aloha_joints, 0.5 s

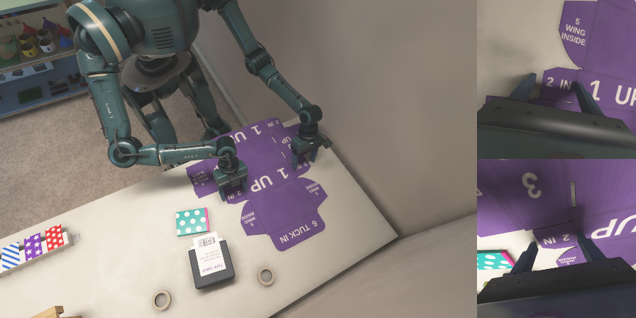R joints 41 27 -60 88 26 -85 73, 521 -167 18, 35 -16 -92, 38 92 -2, 77. L joints 44 1 -19 50 23 -71 -9, 636 113 19, 32 -24 -92, -38 -92 10, 77. Torso joints 391. Base. Camera 736 -440 915, -29 38 -88, 74 67 4
[0.765, 0.019, -0.328, 0.877, 0.403, -1.236, -0.159, 0.70, 0.720, 0.464, -1.053, 1.538, 0.453, -1.483, 1.269, 0.70, 0.391, 0.000, 0.000, 0.000]

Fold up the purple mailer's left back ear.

[0.757, 0.003, -0.337, 0.894, 0.391, -1.252, -0.134, 0.71, 0.713, 0.454, -1.060, 1.508, 0.453, -1.474, 1.262, 0.71, 0.389, 0.000, 0.000, 0.000]
